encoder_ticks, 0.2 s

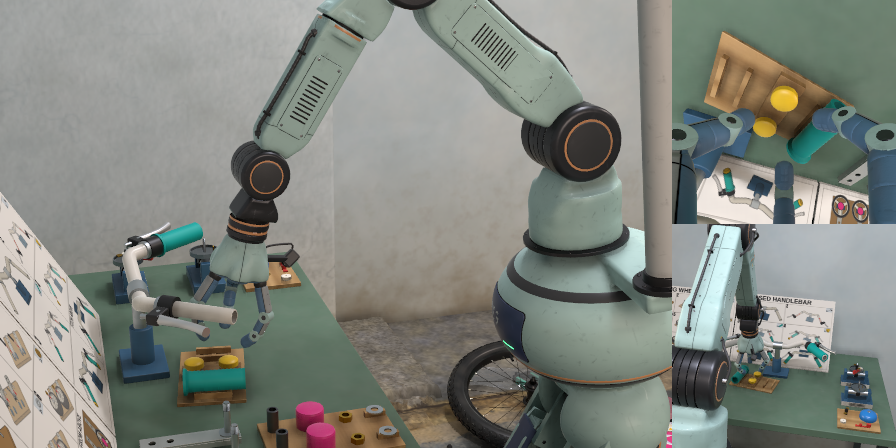R joints -6 33 107 -3 18 -78, 525 60 82, 24 2 -97, 5 100 3, 56, tips 0 -36 146, 31 18 146, -31 18 147. Torso joints 289. Base. Camera 575 1472 733, -14 -93 -33, -99 16 -1
1975,2427,3268,2009,2258,1166,56,0,-36,146,31,18,146,-31,18,147,289,0,0,2048

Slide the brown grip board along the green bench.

1976,2473,3189,2027,2357,1147,56,0,-36,146,30,18,146,-31,18,147,289,0,0,2048
